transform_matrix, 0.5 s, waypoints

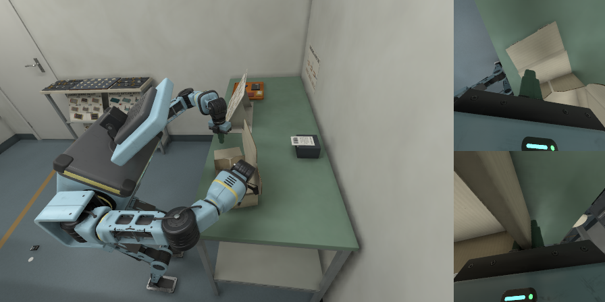R 509 -41 30, -39 -10 -92, 21 -98 2, 9. L 459 313 111, 0 1 -100, 89 -46 0, 0. Base. Camera 622 -586 802, -12 76 -64, 99 8 -8
right matrix: 0.897 0.209 -0.389 0.509 0.183 -0.978 -0.103 -0.041 -0.402 0.021 -0.915 0.030; gripper: 0.009
left matrix: 0.462 0.887 -0.002 0.459 0.887 -0.462 0.005 0.313 0.004 -0.004 -1.000 0.111; gripper: 0.000
base: 0.000 0.000 0.000

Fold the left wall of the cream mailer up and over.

right matrix: 0.889 0.208 -0.408 0.507 0.166 -0.977 -0.134 -0.040 -0.427 0.051 -0.903 0.017; gripper: 0.006
left matrix: 0.748 0.664 0.002 0.461 0.663 -0.748 0.006 0.367 0.005 -0.003 -1.000 0.094
